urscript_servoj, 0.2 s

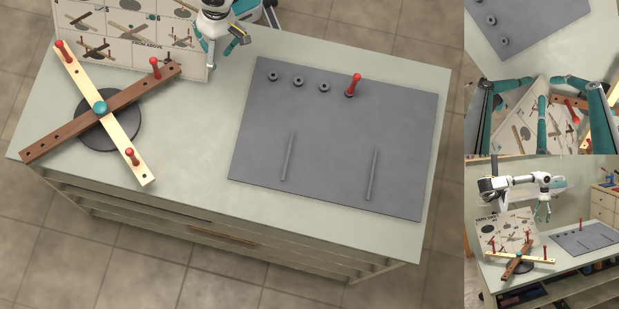R joints 135 52 -116 108 113 -91 150, 560 -291 202, -1 -4 -100, -16 -99 4, 37, tips 0 -25 199, 21 12 199, -22 13 199. Torso joints 282. Base. Camera 1131 -543 1422, -26 13 -96, 47 88 -1
servoj([2.3575, 0.9018, -2.0255, 1.8824, 1.9687, -1.5946, 2.6142])
rq_move(201)
set_thumb([0.000, -0.025, 0.199])
set_index([0.021, 0.012, 0.199])
set_middle([-0.022, 0.013, 0.199])
set_torso([0.282])
set_base([0.000, 0.000, 0.0000])

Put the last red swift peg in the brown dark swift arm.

servoj([2.2911, 0.7684, -1.9901, 1.7922, 1.9830, -1.5401, 2.5919])
set_thumb([0.000, -0.026, 0.199])
set_index([0.022, 0.012, 0.199])
set_middle([-0.021, 0.012, 0.199])
set_base([0.000, 0.000, 0.0002])
